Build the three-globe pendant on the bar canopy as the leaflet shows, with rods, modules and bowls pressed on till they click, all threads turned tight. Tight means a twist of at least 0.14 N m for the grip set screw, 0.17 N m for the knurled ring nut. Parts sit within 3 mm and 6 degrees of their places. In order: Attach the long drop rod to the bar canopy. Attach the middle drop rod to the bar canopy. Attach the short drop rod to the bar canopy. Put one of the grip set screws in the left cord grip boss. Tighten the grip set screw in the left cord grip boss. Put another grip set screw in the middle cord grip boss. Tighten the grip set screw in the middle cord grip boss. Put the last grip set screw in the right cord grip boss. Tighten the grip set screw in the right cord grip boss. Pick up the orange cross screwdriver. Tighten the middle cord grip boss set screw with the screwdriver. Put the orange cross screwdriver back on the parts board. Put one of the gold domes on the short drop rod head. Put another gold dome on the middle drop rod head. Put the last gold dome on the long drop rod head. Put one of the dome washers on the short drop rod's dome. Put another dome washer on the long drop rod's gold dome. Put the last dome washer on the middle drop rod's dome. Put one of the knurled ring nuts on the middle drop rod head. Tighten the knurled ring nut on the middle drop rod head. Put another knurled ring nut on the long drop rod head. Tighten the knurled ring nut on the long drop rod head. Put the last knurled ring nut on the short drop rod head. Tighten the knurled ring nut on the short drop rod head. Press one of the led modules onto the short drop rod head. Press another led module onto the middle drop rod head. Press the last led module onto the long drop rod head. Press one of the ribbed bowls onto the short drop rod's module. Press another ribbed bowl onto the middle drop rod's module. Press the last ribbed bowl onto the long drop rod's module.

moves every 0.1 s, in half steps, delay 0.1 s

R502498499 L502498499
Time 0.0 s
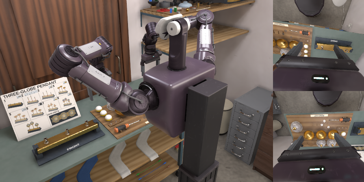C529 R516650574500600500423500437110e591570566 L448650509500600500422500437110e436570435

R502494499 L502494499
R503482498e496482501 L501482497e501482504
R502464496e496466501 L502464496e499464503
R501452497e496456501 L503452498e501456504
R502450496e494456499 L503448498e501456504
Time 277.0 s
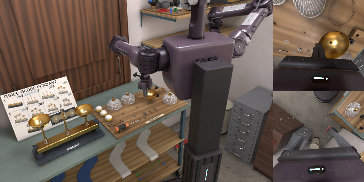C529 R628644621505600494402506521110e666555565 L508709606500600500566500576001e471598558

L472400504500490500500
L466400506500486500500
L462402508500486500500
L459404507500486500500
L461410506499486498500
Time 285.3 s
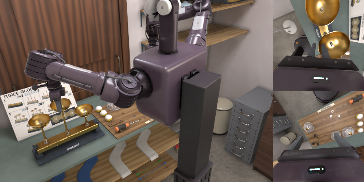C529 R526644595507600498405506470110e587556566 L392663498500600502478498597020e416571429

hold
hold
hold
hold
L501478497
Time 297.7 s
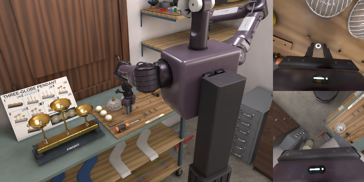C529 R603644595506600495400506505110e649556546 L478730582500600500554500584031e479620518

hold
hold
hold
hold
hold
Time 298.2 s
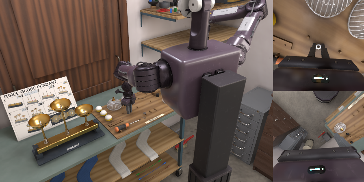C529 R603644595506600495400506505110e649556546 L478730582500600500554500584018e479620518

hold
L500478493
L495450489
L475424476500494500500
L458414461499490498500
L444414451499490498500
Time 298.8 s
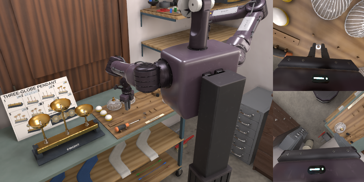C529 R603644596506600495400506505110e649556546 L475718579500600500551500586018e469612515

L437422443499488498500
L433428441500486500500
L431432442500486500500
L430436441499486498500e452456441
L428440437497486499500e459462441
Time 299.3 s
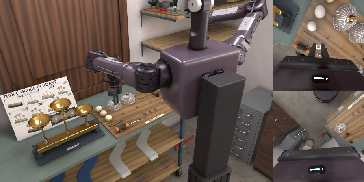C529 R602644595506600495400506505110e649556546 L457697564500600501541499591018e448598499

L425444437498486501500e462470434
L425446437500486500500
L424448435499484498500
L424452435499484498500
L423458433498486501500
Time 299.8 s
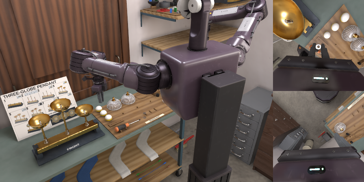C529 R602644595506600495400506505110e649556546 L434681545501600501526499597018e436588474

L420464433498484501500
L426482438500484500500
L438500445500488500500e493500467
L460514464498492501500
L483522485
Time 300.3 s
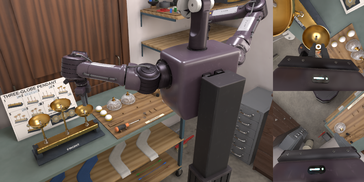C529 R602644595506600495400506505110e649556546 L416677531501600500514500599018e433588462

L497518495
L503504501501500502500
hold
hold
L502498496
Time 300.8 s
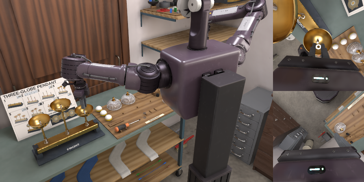C529 R602644595506600495400506505110e649556546 L415681530500600500513500599018e433589461

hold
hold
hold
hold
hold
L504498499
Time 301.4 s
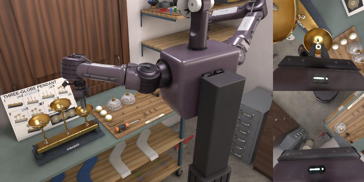C529 R602644595506600495400506505110e649556546 L415681530500600500513500599018e433589461

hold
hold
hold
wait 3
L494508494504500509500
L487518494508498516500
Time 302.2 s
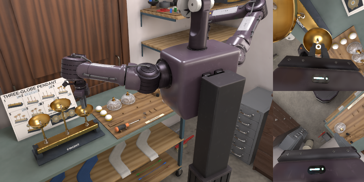C529 R602644595506600495400506505110e649556546 L416681530500600500513500599018e433589461

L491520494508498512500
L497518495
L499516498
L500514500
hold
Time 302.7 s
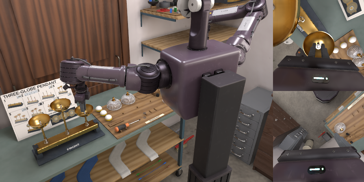C529 R602644595506600495400506505110e649556546 L413686529492600504512497599018e432591458

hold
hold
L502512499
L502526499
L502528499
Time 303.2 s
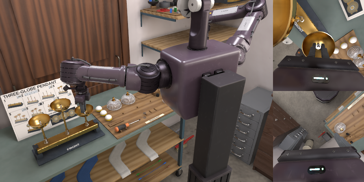C529 R602644595506600495400506505110e649556546 L413689529492600504512497599018e432592459

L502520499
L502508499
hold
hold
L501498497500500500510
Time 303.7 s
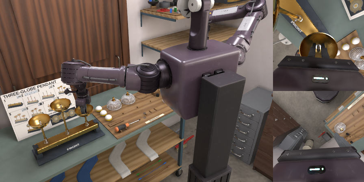C529 R602644595506600495400506505110e649556546 L413693530492600504512497599018e432593460

L501500497500500500505
hold
hold
L502500496
hold
hold
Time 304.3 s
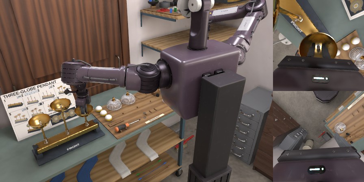C529 R602644595506600495400506505110e649556546 L413693529492600504513497599023e432593460

hold
hold
L502476499
L502452499
L504428499500502500500
L517418503498508501513e503468498
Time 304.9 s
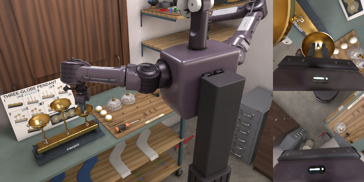C529 R602644595506600495400506505110e649556546 L413686529492600504513497599023e432592458

L549442516497522499500e505472516
L583478529494538499500e507482536
L598506536494544499500e507494548
L601524537496544501500e510498556
L598534534497544499500e513500561
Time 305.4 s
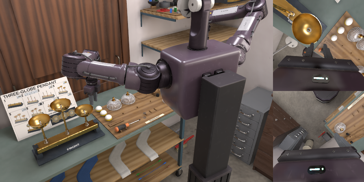C529 R602644595506600495400506505110e649556546 L434679538493600503545501589036e434586466

L596534533496544498500
L593538532496544498500
L593540532498542497500
L593542532499542498500
L590544532499542498500
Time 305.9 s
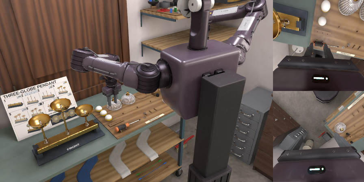C529 R602644595506600495400506505110e649556546 L460690548496600502578502563036e440589484

L591546534498542497500e542518575
L588546533499542498500e549518575
L587548531499540498500
L586550530499540498500
L586552530501540497500
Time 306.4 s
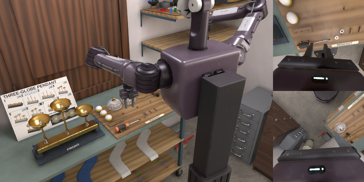C529 R602644595506600495400506505110e649556546 L483702557498600500595502531036e450594500

L582554527501538497500
L571552525501534497500
L559550521501528497500
L539540513499520498500
L522528505500510500500
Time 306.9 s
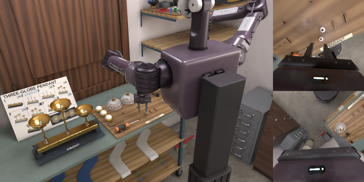C529 R603644596506600495400506505110e649556546 L504718565500600499600500498036e468605516

L508514502502504499500
hold
hold
hold
L501498497
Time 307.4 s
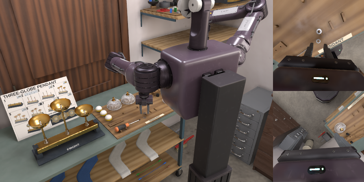C529 R602644595506600495400506505110e649556546 L505720565500600500600500496036e469606516

hold
hold
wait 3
L498498497
L497498495
hold
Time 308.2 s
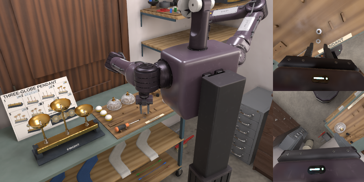C529 R602644595506600495400506505110e649556546 L505720565500600500600500496036e469606516

hold
hold
L497514499501500502495
L497530499
L499538498
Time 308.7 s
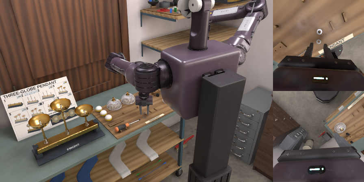C529 R602644595506600495400506505110e649556546 L505723565500600500600500496036e470607516

L499536498
L499526498
L499518498
hold
L499504496
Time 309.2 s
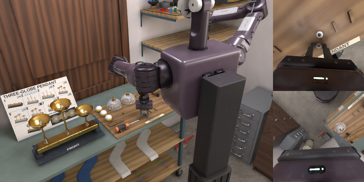C529 R603644595506600495400506505110e649556546 L504730566500600500600500496031e473613517

hold
L499504496500500500470
hold
hold
hold
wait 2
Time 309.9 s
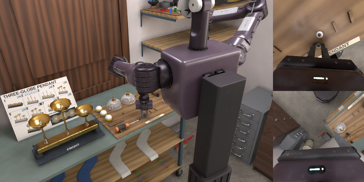C529 R603644595506600495400506505110e649556546 L505730566500600500600500496019e473613517

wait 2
L498480497
L495456496500498500500e492466503
L485428495500492500500e479448497
L474412493500486500500e463446484
L459408496500478500500
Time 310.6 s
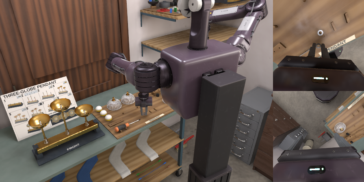C529 R603644596506600495400506505110e649555546 L502718566500600501600500500019e466603515

L449412495500472500500
L442416495500468500500
L438420493497464499500
L436422494497464499500
L433424493500462500500
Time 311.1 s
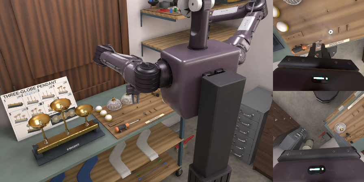C529 R602644595506600495400506505110e649555546 L489697565500600500597500526019e456593507

L431426493500462500500
L433432493500464500500
L446446495500470500500
L463464495500478500500
L481482496
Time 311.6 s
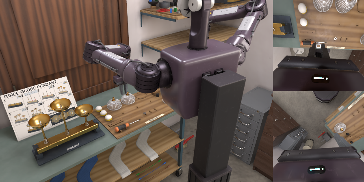C529 R602644595506600495400506505110e649555546 L471677564500600501581499559019e448585496

L493494497
hold
L501500497500500500500
hold
hold
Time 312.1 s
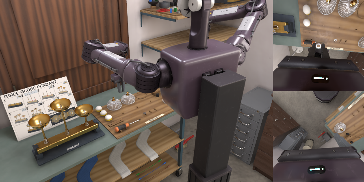C529 R602644595506600495400506505110e649555546 L469676563500600500579500561019e447584496

B501501504
B503504516
B507509532
B510513547
B512516558
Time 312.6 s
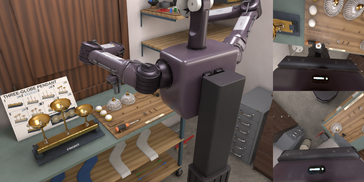C529 R591644598505600496400505498110e642555551 L460675557499600500575500566019e443584490

B513518564
B513518564
B512516559
B510513549
B507509535
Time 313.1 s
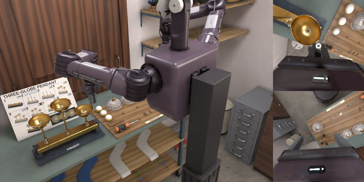C529 R541644601507600498404506473110e602555570 L425676529500600501556499583019e426584458

B503505519
hold
hold
hold
hold
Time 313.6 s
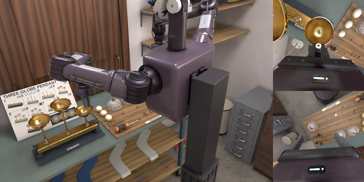C529 R536644601507600498405506470110e597555571 L422676525500600500553500585019e425584453

hold
hold
L499498496
hold
hold
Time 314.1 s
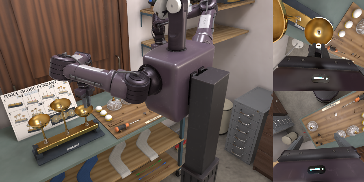C529 R536644601507600498405506470110e597555571 L422676525500600500553500585019e425584454

hold
L498476497e505482504
L494452494500496500500e510458501
L477434486500484500500e514444496
L457426478500472500500e514444488
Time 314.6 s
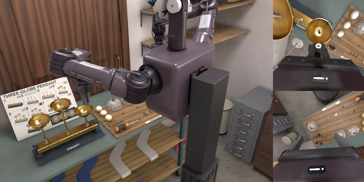C529 R536644601507600498405506470110e597555571 L421669524500600500551500586019e426580453

L438430471500462500500e512456485
L427444464500454500500e507476488
L418460463499448498500
L415476462499448498500e501498502
L425496465500454500500e502498506
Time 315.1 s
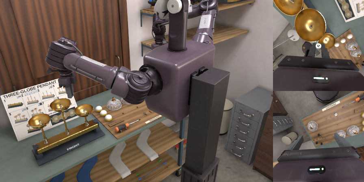C529 R536644601507600498405506470110e597556571 L401653516501600500511500599019e428570448

L441510472499462503500e499508510
L466520481499476503500
L487522492
L498514497500498500500
hold
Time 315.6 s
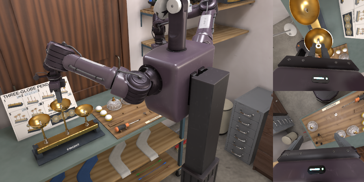C529 R536644601507600498405506470110e597556571 L390657511500600500487500599019e427571447

L503498498
hold
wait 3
L498512497501500502500
L495524496502500503500
L497524495
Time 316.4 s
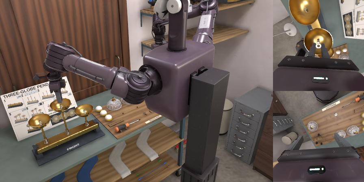C529 R536644601507600498405506470110e597556571 L390659511500600500487500599019e427572447

L499518496
L502516496
L502514496
L501508497
hold
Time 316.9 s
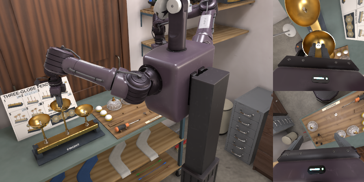C529 R536644601507600498405506470110e597556571 L389665511499600501486499599019e426575447

hold
hold
L503512498
L503526498
L501528497
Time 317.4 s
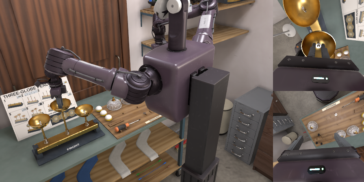C529 R536644601507600498405506470110e597556571 L389668511499600501487499599019e426577447

L501520497
hold
L502500496
hold
hold
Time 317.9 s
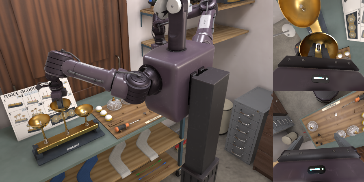C529 R536644601507600498405506470110e597556571 L389670511499600501487499599019e425578447

L502500499498500501510
L502500499498500501504
hold
hold
hold
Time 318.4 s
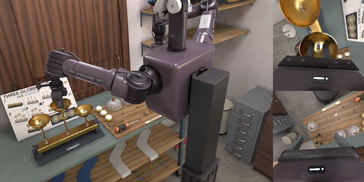C529 R536644601507600498405506470110e597556571 L389670511498600500487500599023e425578448

hold
hold
hold
L501476497
L501450497500500500513
L506424498502502499500
